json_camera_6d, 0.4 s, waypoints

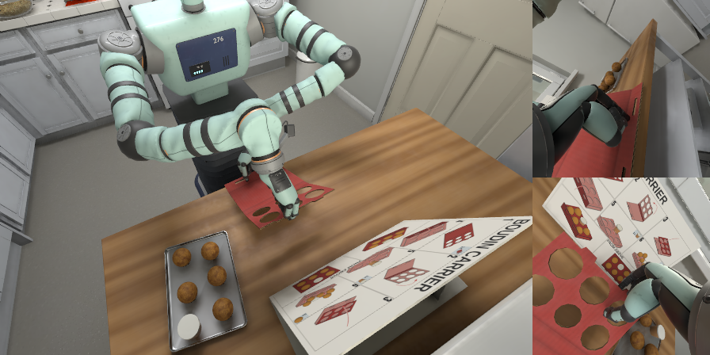R 39 66 550, -1 54 84, 49 74 -47, 26, tips 13 13 105, 13 65 106, 5 37 63. L -59 1 790, 7 85 53, 42 -50 75, 0, tips 18 -37 67, 14 -42 105, 6 -36 62. Base. Camera 629, -5 -62 -78
{"right": {"position": [0.039, 0.066, 0.550], "rotation": [0.873, -0.405, 0.273, 0.488, 0.737, -0.467], "gripper": 0.026, "thumb": [0.013, 0.013, 0.105], "index": [0.013, 0.065, 0.106], "middle": [0.005, 0.037, 0.063]}, "left": {"position": [-0.059, 0.001, 0.790], "rotation": [-0.904, -0.171, 0.393, 0.423, -0.502, 0.754], "gripper": 0.000, "thumb": [0.018, -0.037, 0.067], "index": [0.014, -0.042, 0.105], "middle": [0.006, -0.036, 0.062]}, "base": [0.000, 0.000, 0.000]}

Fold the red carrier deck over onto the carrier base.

{"right": {"position": [0.047, 0.074, 0.532], "rotation": [0.873, -0.406, 0.271, 0.488, 0.731, -0.476], "gripper": 0.026, "thumb": [0.013, 0.012, 0.105], "index": [0.013, 0.065, 0.105], "middle": [0.005, 0.037, 0.063]}, "left": {"position": [-0.058, 0.009, 0.795], "rotation": [-0.904, -0.169, 0.394, 0.422, -0.511, 0.749], "gripper": 0.000, "thumb": [0.018, -0.037, 0.067], "index": [0.012, -0.054, 0.107], "middle": [0.005, -0.036, 0.063]}, "base": [0.000, 0.000, 0.000]}
